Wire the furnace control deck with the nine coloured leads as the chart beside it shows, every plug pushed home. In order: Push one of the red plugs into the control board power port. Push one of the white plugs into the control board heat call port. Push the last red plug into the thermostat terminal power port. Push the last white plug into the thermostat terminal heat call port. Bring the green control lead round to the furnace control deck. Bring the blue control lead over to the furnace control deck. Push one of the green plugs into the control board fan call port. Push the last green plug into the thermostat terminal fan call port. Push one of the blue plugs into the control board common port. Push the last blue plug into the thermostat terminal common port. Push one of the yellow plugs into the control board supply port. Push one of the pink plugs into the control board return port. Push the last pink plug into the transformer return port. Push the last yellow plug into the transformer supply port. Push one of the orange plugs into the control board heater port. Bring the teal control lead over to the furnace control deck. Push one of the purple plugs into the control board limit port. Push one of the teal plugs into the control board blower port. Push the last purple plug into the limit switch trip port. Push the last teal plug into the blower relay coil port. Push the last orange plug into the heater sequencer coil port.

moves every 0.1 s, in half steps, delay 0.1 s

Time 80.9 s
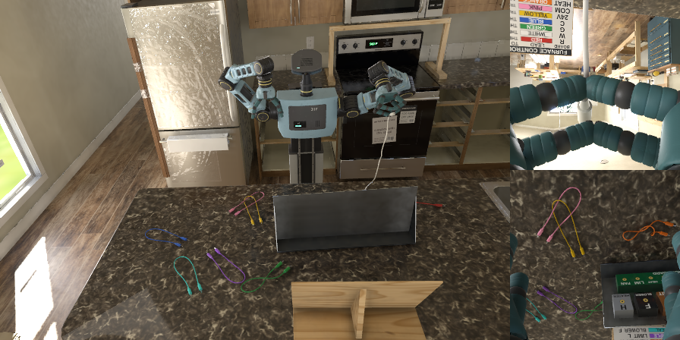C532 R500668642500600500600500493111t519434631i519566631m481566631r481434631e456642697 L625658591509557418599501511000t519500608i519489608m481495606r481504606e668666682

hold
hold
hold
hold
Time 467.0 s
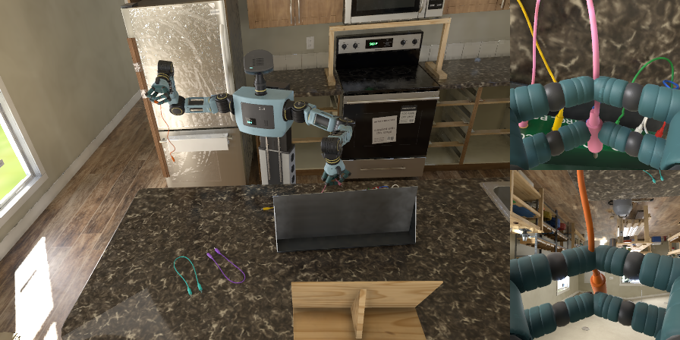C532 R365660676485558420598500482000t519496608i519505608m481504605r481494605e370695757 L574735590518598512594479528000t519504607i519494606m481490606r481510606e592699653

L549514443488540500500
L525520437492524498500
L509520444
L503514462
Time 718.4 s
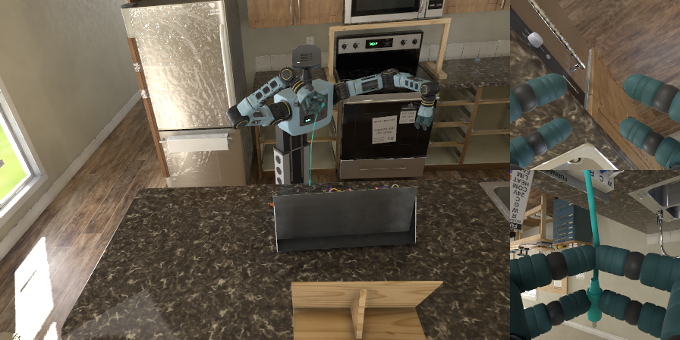C532 R558660616559558444569500572000t519496608i519506608m481509607r481490607e464673650 L701726684499600500563500578035t519526610i519474610m481475610r481526611e675681756

hold
hold
hold
hold
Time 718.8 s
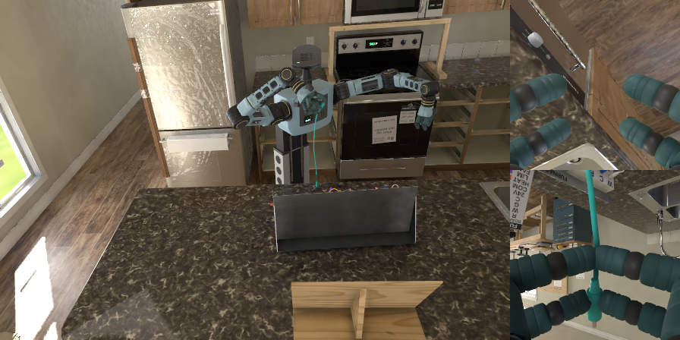C532 R558660616559558444569500572000t519496608i519506608m481509607r481490607e464673650 L701726684499600500563500578035t519526610i519474610m481475610r481526611e675681756

hold
hold
hold
hold
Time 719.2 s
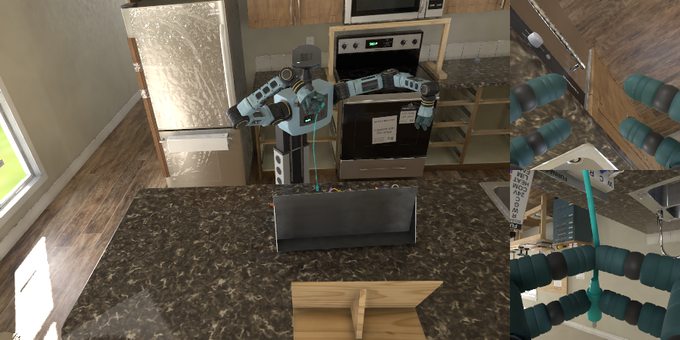C532 R558660616559558444569500572000t519496608i519506608m481509607r481490607e464673650 L701726684499600500563500578035t519526610i519474610m481475610r481526611e675681756

hold
hold
hold
hold
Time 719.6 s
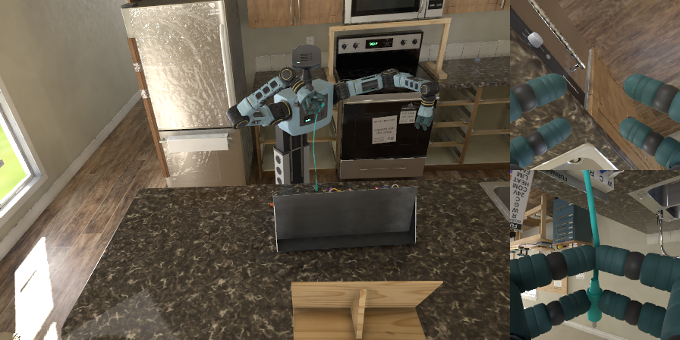C532 R558660616559558444569500572000t519496608i519506608m481509607r481490607e464673650 L701726684499600500563500578035t519526610i519474610m481475610r481526611e675681756

hold
hold
hold
hold
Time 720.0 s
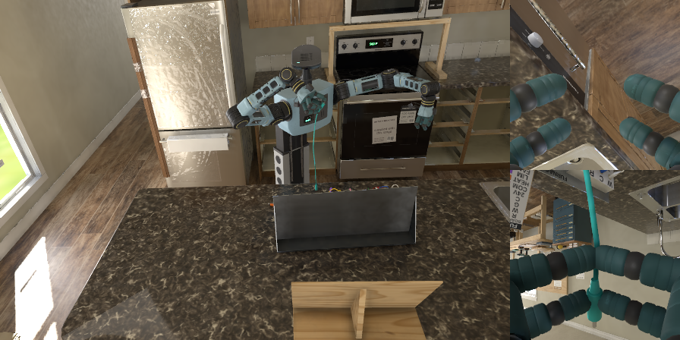C532 R558660616559558444569500572000t519496608i519506608m481509607r481490607e464673650 L701726684499600500563500578035t519526610i519474610m481475610r481526611e675681756

hold
hold
hold
hold
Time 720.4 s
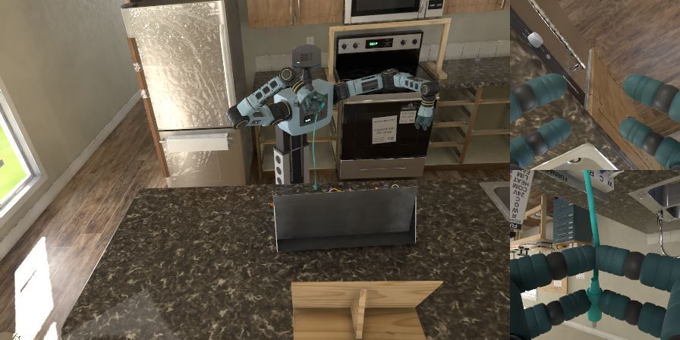C532 R558660616559558444569500572000t519496608i519506608m481509607r481490607e464673650 L701726684499600500563500578035t519526610i519474610m481475610r481526611e675681756

hold
hold
hold
hold
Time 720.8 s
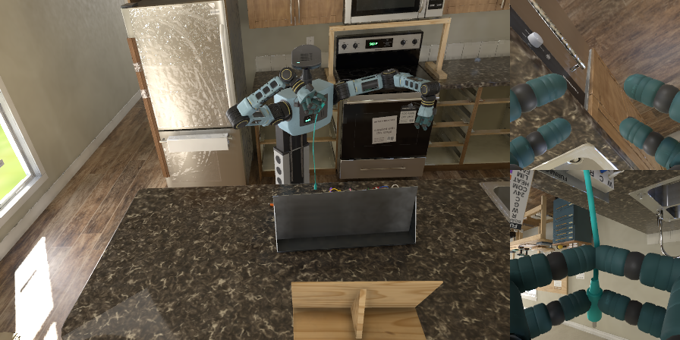C532 R558660616559558444569500572000t519496608i519506608m481509607r481490607e464673650 L701726684499600500563500578035t519526610i519474610m481475610r481526611e675681756

hold
hold
hold
hold
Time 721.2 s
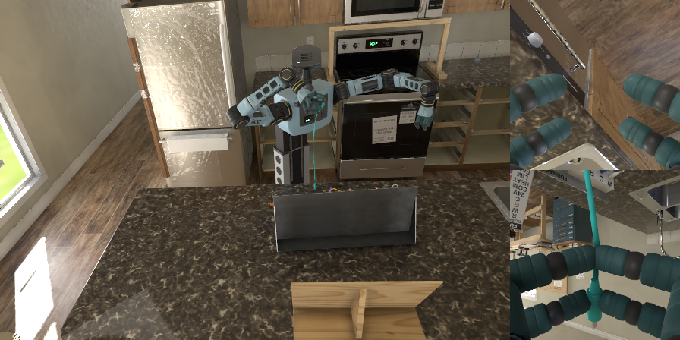C532 R558660616559558444569500572000t519496608i519506608m481509607r481490607e464673650 L701726684499600500563500578035t519526610i519474610m481475610r481526611e675681756

hold
hold
hold
hold
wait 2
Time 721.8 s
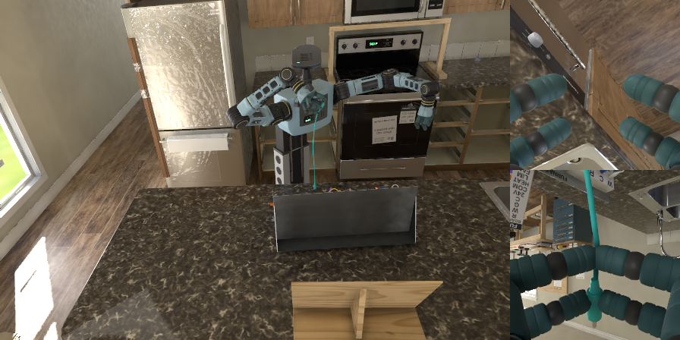C532 R558660616559558444569500572000t519496608i519506608m481509607r481490607e464673650 L701726684499600500563500578035t519526610i519474610m481475610r481526611e675681756

hold
hold
hold
hold
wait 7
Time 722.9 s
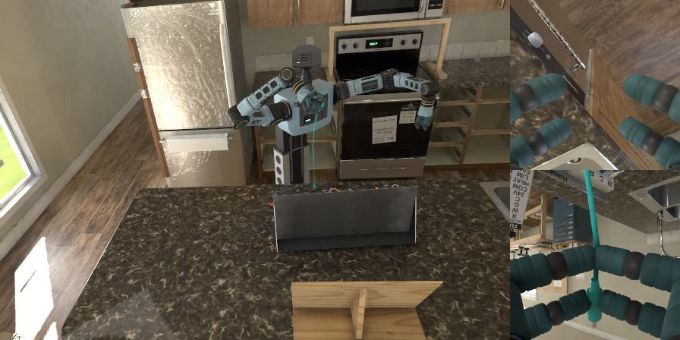C532 R558660616559558444569500572000t519496608i519506608m481509607r481490607e464673650 L701726684499600500563500578035t519526610i519474610m481475610r481526611e675681756

hold
hold
hold
hold
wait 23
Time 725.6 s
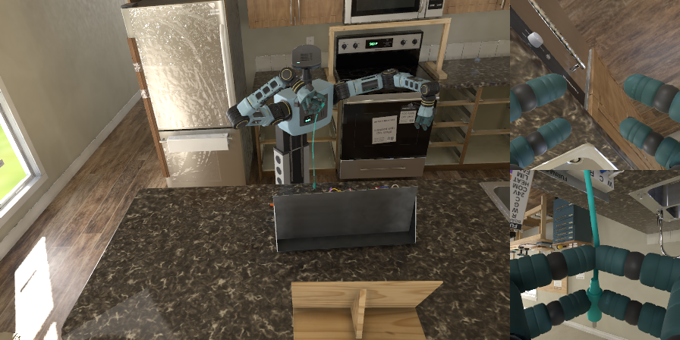C532 R558660616559558444569500572000t519496608i519506608m481509607r481490607e464673650 L701726684499600500563500578035t519526610i519474610m481475610r481526611e675681756

hold
hold
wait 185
R494508505507504507500
R493522509518508518500
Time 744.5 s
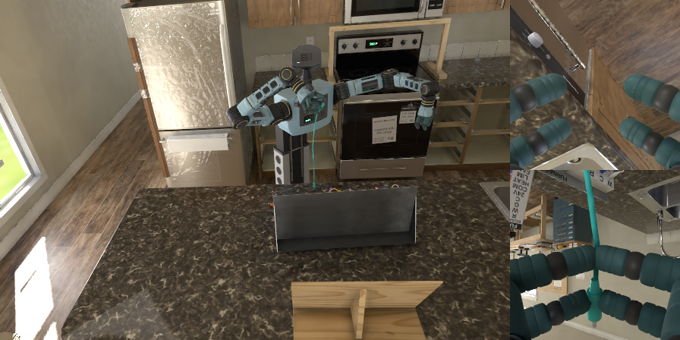C532 R558660616559558444569500572000t519496608i519506608m481509607r481490607e464673650 L701726684499600500563500578035t519526610i519474610m481475610r481526611e675681756

R488540515534514533500
R484560520549522545500
R478580518559528550500
R471598513564532552500
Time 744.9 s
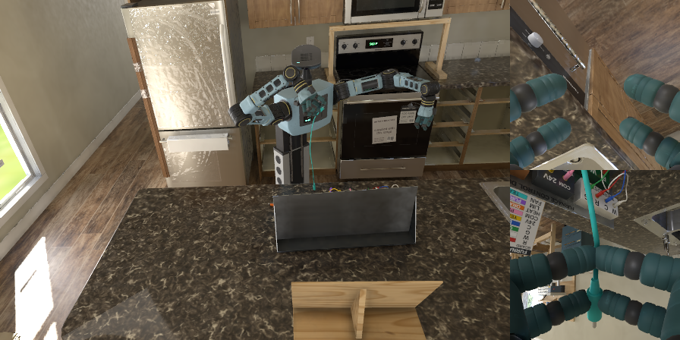C532 R557666618546573450574499568000t519496608i519506608m481509607r481490607e469669649 L701726684500600500563500578035t519526610i519474610m481475610r481526611e675680756

R464614498557532542500
R456626482548532533500e512520483
R448636467537532524500e489536489
R446642459530534517500
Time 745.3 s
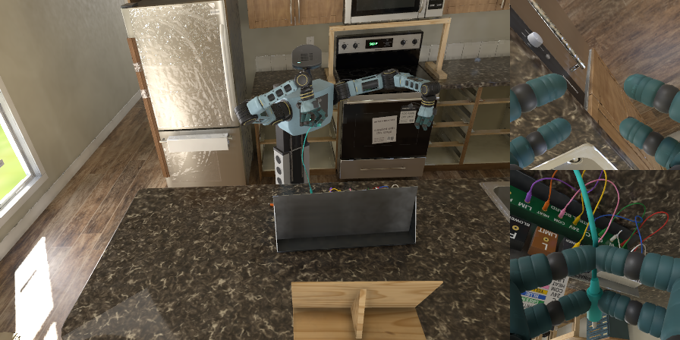C532 R551683618519594472584499554000t519496608i519506608m481509607r481490607e475668645 L701726684499600500563500578035t519526610i519474610m481475610r481526611e675681756

R443646456526532513500
R445648453523532510500
R443646450519532508500
R442644448517532506500
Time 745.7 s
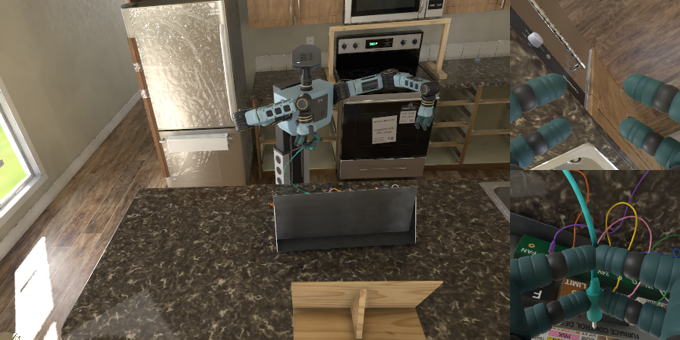C532 R543707611507599485593499538000t519496608i519506608m481509607r481490607e470677644 L701726684500600500563500578035t519526610i519474610m481475610r481526611e675680756

R440642446515532505500
R438642444512532503500
R438642442510530503500
R439640438508530503500e500528496
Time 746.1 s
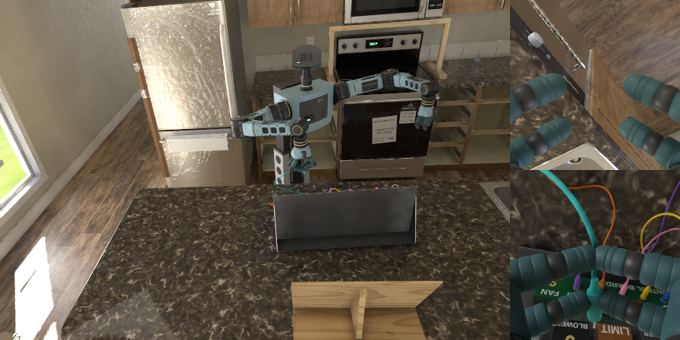C532 R533730602502600494598499520000t519496608i519506608m481509607r481490607e467685645 L701726684499600500563500578035t519526610i519474610m481475610r481526611e675680756

R444632429506526501500e515520486
R454622422504522502500
R465602417502516500500
R477580418500510500500
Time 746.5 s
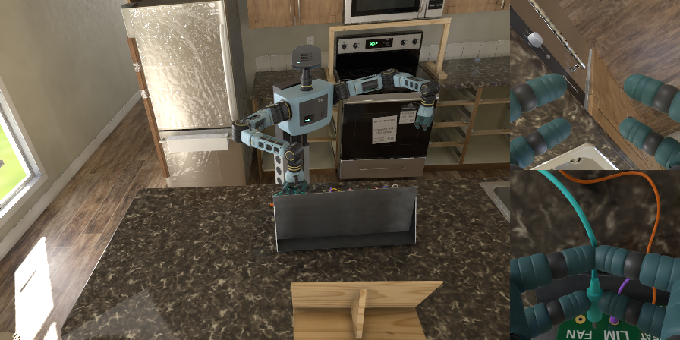C532 R525752592500600500600500505000t519496608i519506608m481509607r481490607e468689643 L701726684500600500563500578035t519526610i519474610m481475610r481526611e675681756

R489554431
R497532450
R501516472
hold
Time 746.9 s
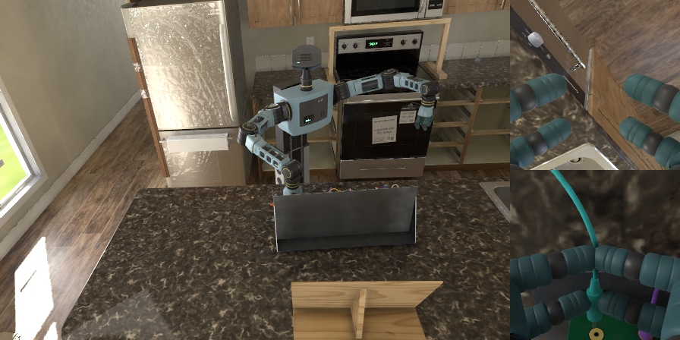C532 R522763580500600501600500501000t519496608i519506608m481509607r481490607e475691639 L701726684500600500563500578035t519526610i519474610m481475610r481526611e675681756

hold
R500498500
hold
hold
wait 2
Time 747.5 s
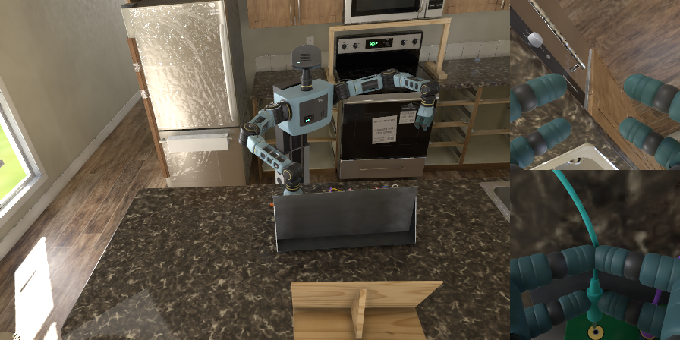C532 R522764578500600500600500501000t519496608i519506608m481509607r481490607e476692638 L701726684500600500563500578035t519526610i519474610m481475610r481526611e675681756

hold
R500496502
hold
hold
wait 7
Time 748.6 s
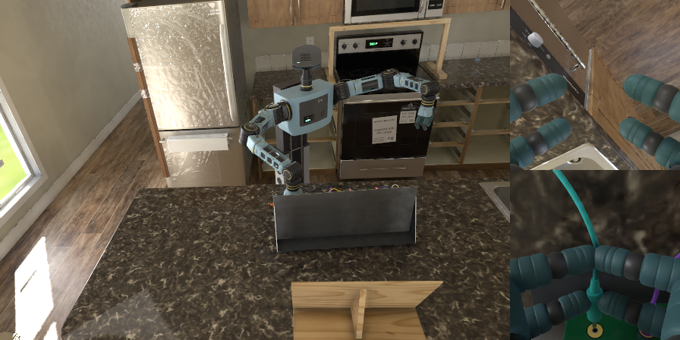C532 R522764578500600500600500501000t519495608i519505607m481509607r481490607e476691638 L701726684500600500563500578035t519526610i519474610m481475610r481526611e675681756

hold
hold
Ri500482482
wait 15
R499504494
R499508486498498500500
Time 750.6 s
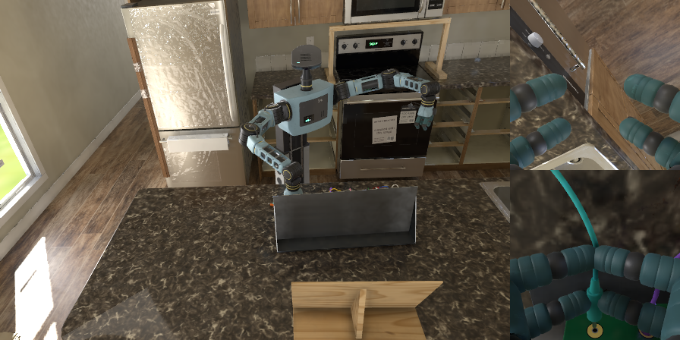C532 R522764578500600500600500501000t519495608i519505607m481509607r481490607e476691638 L701726684500600500563500578035t519526610i519474610m481475610r481526611e675681756

R498510482
R498508484
R499506486
R499506488
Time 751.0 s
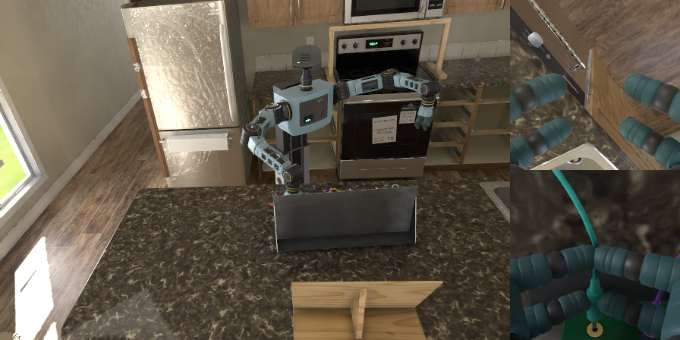C532 R522765575500600500600500502000t519495608i519505607m481509607r481490607e478692637 L701726684500600500563500578035t519526610i519474610m481475610r481526611e675681756

R499506488
R499508486
R499504486
R501500486
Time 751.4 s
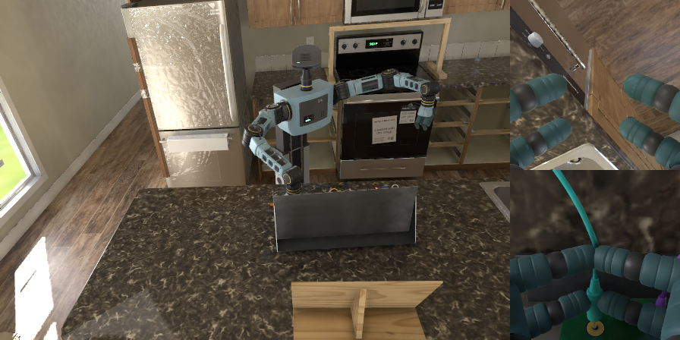C532 R522766573500600500600500502000t519495608i519505607m481509607r481490607e481693636 L701726684500600500563500578035t519526610i519474610m481475610r481526611e675681756

R499496486498500500500
R498494484
R498496480
R500498478
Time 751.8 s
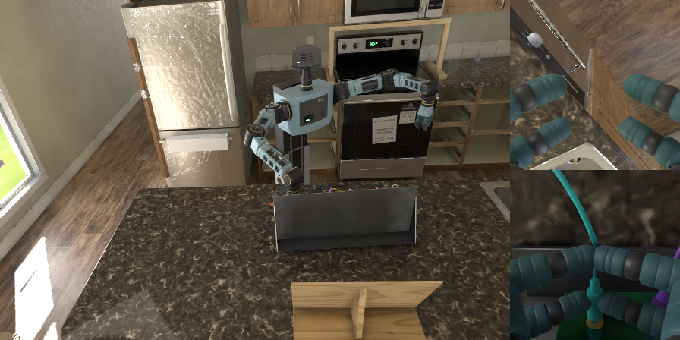C532 R522766571500600499600500502000t519495608i519505607m481509607r481490607e483693635 L701726684499600500563501578035t519526610i519474610m481475610r481526611e675681756

R498500478
R498500476
R498502478
hold
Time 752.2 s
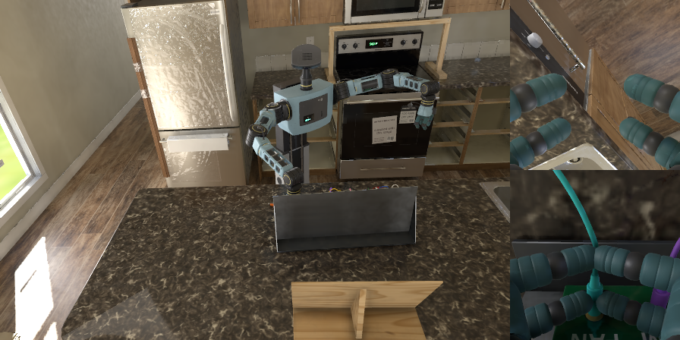C532 R522766569500600498600500502000t519495608i519505607m481509607r481491607e485694634 L701726685499600500563501578035t519526610i519474610m481475610r481526611e675681755

R497502492
R498502496
R498502502
R498502504
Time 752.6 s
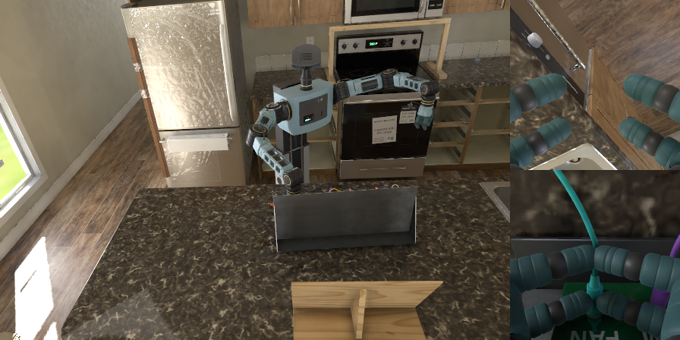C532 R522766569500600498600500502000t519495608i519505607m481509607r481491607e485694634 L701726685499600500563501578035t519526610i519474610m481475610r481526611e675681755

R498502504
hold
R498502504
hold
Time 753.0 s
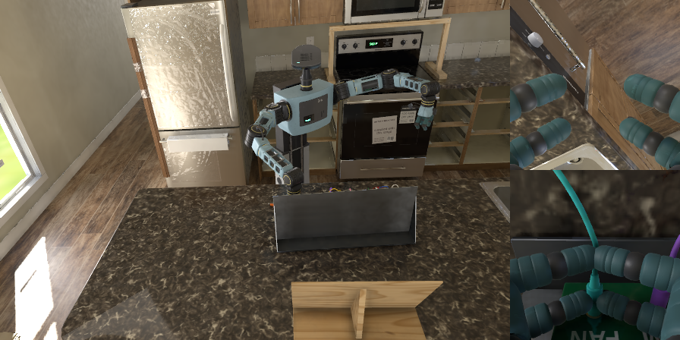C532 R522766569500600498600500502000t519495608i519505607m481509607r481491607e484693634 L701726684500600500563500578035t519526610i519474610m481475610r481526611e675681755

hold
R498498502500500500500
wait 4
R498500504t500508492i500487488m500488489r500513489
R498502504502500500500t500494499i500502498m500501498r500499498
Rt500483502i500517503m500514503r500486503
R498502504t500483502i500521503m500518503r500483503
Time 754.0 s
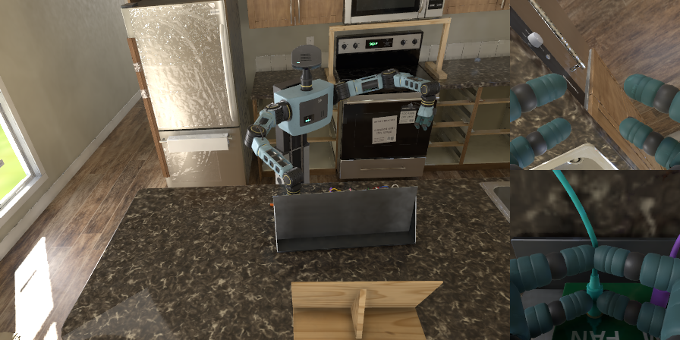C532 R522766569500600498600500502000t519494608i519505607m481509607r481491607e484693635 L701726684500600500563500578035t519526610i519474610m481475610r481526611e675681756

Rt500484502m500519504r500482504
Ri500510501m500509502r500491502
Rm500503501r500497501
hold
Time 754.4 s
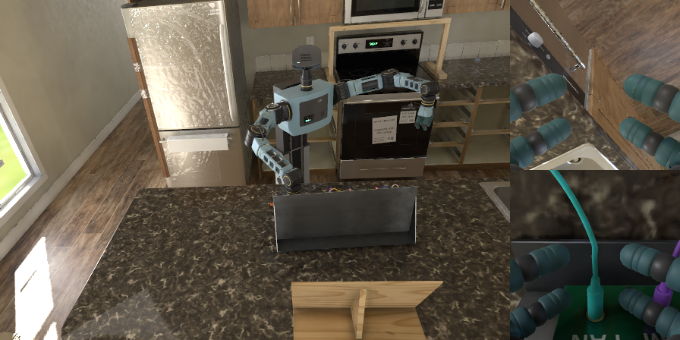C532 R522766569500600499600500502033t519475610i519525610m481526610r481474610e484693635 L701726684499600500563500578035t519526610i519474610m481475610r481526611e675681756

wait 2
R499492506
R499484510
R499466526500498500500
R501452544500494500500
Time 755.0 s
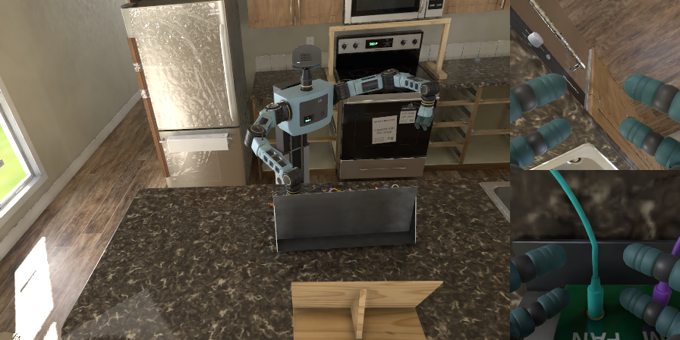C532 R522765570500600499600500502035t519474610i519526610m481526610r481474611e483693635 L701726684499600500563500578035t519526610i519474610m481475610r481526611e675681756

R506444562500482500500
R514446579500466500500
R527462584502442500500
R537480585502418500500
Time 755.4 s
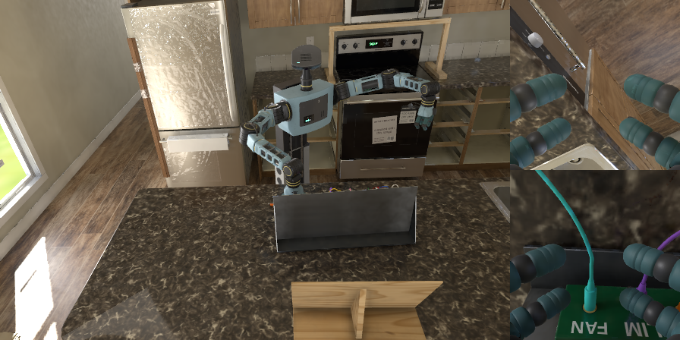C532 R523757578500600498600500510035t519474610i519526610m481526610r481474611e475690638 L701726684499600500563500578035t519526610i519474610m481475610r481526611e675681756

R547496582504402500500
R552508579504392500500
R556512577504388502500
R560514572502386502500e517498490
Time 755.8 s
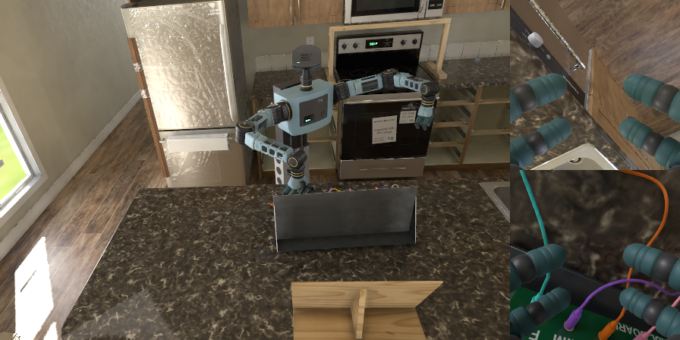C532 R530756591500600499584500555035t519474610i519526610m481526610r481474611e471690641 L701726684499600500563500578035t519526610i519474610m481475610r481526611e675681756

R561512570502386502500e523492488
R563512570502386500500
R565514570502386500500
R567514567502386500500
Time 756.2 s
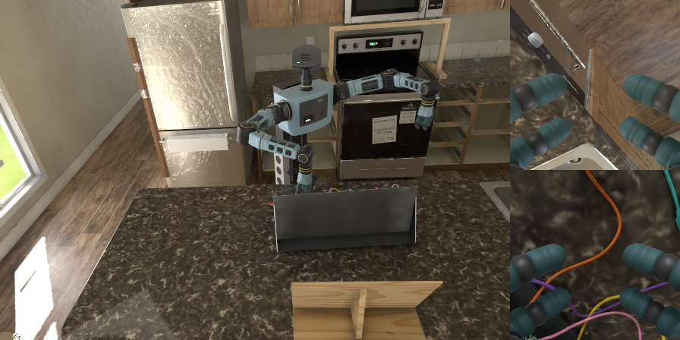C532 R540758602499600500535500594035t519474610i519526610m481526610r481474611e474690639 L701726684500600500563500578035t519526610i519474610m481475610r481526611e675681756

R571514567500386502500
R575514567500386502500
R577514568500386500500e558492478
R579514568500388500500
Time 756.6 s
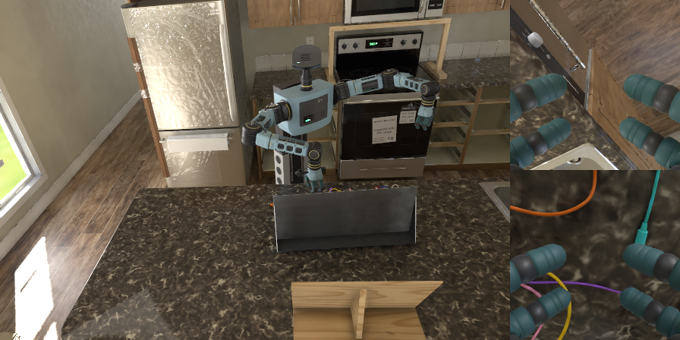C532 R551760612498600500472500596035t519474610i519526610m481526610r481474611e481690636 L701726684500600500563500578035t519526610i519474610m481475610r481526611e675681756

R579516568498390500500
R577520568498394500500
R569532561500406500500
R558542552500424498500
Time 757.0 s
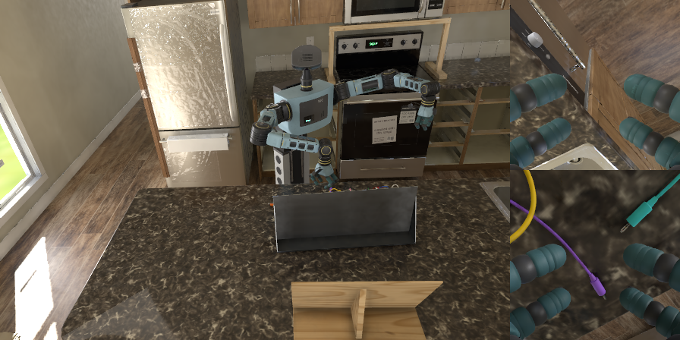C532 R564763623498600498422499562035t519474610i519526610m481526610r481474611e491689633 L701726684500600500563500578035t519526610i519474610m481475610r481526611e675681756

R538548536500448498500
R520546522500470498500
R509534511500486498500
R501520506
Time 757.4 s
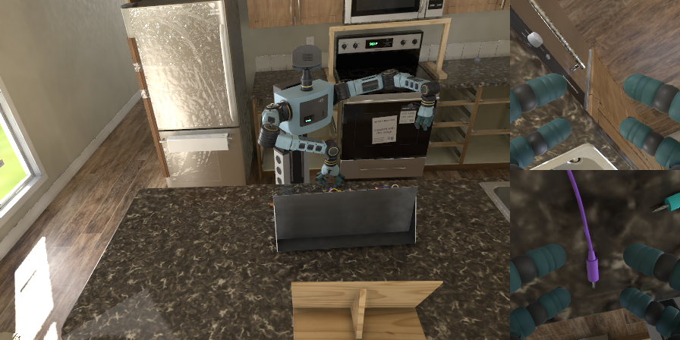C532 R572770629499600497405499531035t519474610i519526610m481526610r481474611e499692631 L701726684499600500563500578035t519526610i519474610m481475610r481526611e675681756

hold
R498502500
hold
hold
